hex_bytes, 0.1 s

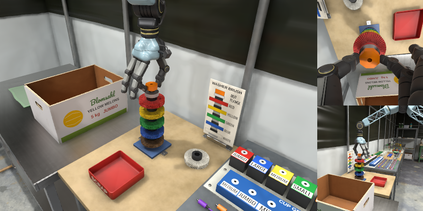R -27 364 763, 1 100 -1, -81 0 -59, 38, tips 0 -33 176, 30 94 176, 0 29 177, -30 96 176. Camera 664, 0 51 86, 100 0 0

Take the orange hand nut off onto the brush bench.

8008047FC7FD7FE683D7D800800800800800800800800800800800800
